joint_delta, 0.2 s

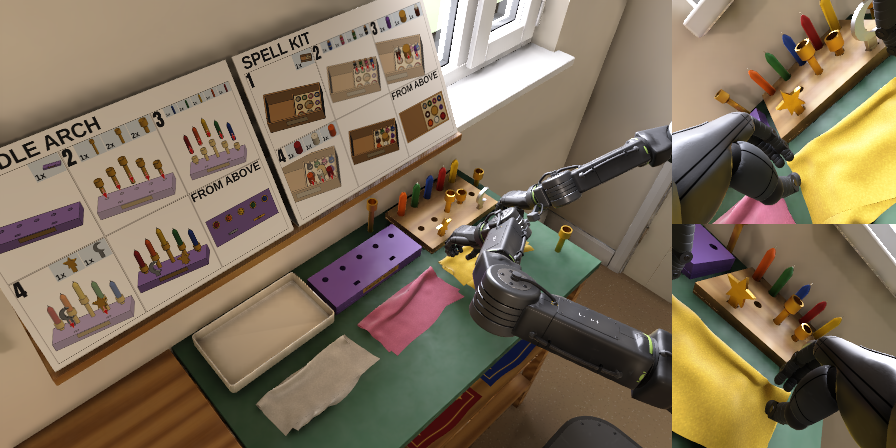R joints 99 28 -114 98 56 -61 84, 587 -81 67, 0 0 -100, 100 -1 0, 19, tips 13 24 104, 18 56 105, 3 56 105, -11 56 102, -23 58 92. L joints 100 29 -115 98 57 -59 84, 588 86 67, 0 0 -100, -100 0 0, 15, tips 13 -28 103, 18 -54 105, 3 -56 105, -11 -57 102, -24 -58 92. Torso joints 647. Base. Camera 120 905 1091, 53 -45 -72, -65 -76 0

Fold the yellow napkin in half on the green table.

R501504500513494494508483t501508497i500495498m500498499r500500500l500500500 L500503500510496495506497t500497499i500503499m500502499r500500500l500501500 B500500500
